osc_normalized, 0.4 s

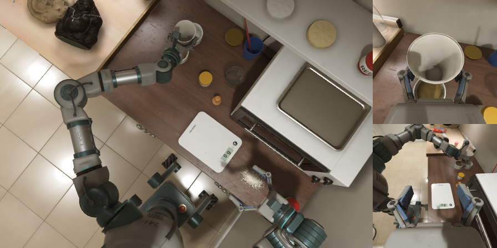R 387 -35 1247, -7 90 -42, 99 9 4, 96. L 659 469 991, 83 31 -47, 35 -94 0, 74. Camera 324 126 2128, 8 8 -99, 70 -71 0

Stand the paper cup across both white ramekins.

[0.000, 0.000, 0.000, 0.000, 0.000, 0.000, -1.00, 0.002, 0.000, -0.001, 0.000, 0.000, 0.000, -1.00]
